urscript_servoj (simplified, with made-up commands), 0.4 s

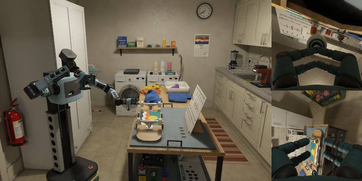R joints 111 59 -74 114 -109 87 32, 539 -228 392, 79 0 -61, -57 -36 -74, 30, tips 19 -23 109, 19 23 109, -19 23 109, -19 -23 109. L joints 34 55 -57 105 -35 -66 27, 622 346 125, 92 39 0, -37 87 -33, 3, tips 19 9 109, 19 -10 109, -19 -6 107, -19 5 107. Torso joints 688. Base. Camera 1450 -1281 738, -46 85 -26, 88 47 -1
right: servoj([1.9438, 1.0293, -1.2846, 1.9983, -1.8945, 1.5141, 0.5653])
right: rq_move(187)
right: set_thumb([0.019, -0.023, 0.109])
right: set_index([0.019, 0.023, 0.109])
right: set_middle([-0.019, 0.023, 0.109])
right: set_ring([-0.019, -0.023, 0.109])
left: servoj([0.5964, 0.9542, -0.9861, 1.8283, -0.6145, -1.1531, 0.4663])
left: rq_move(248)
left: set_thumb([0.019, 0.009, 0.109])
left: set_index([0.019, -0.010, 0.109])
left: set_middle([-0.019, -0.006, 0.107])
left: set_ring([-0.019, 0.005, 0.107])
set_torso([0.688])
set_base([0.000, 0.000, 0.0000])

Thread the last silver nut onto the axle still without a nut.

right: servoj([1.9439, 1.0268, -1.2850, 1.9948, -1.8944, 1.5138, 0.5645])
right: rq_move(186)
right: set_thumb([0.019, -0.023, 0.108])
right: set_middle([-0.019, 0.023, 0.110])
left: servoj([0.7807, 0.9364, -1.2056, 1.7860, -0.5636, -1.2240, -0.4912])
left: rq_move(255)
left: set_thumb([0.019, 0.002, 0.104])
left: set_index([0.019, 0.001, 0.101])
left: set_middle([-0.019, 0.002, 0.102])
left: set_ring([-0.019, -0.002, 0.102])
set_base([0.000, 0.000, -0.0001])
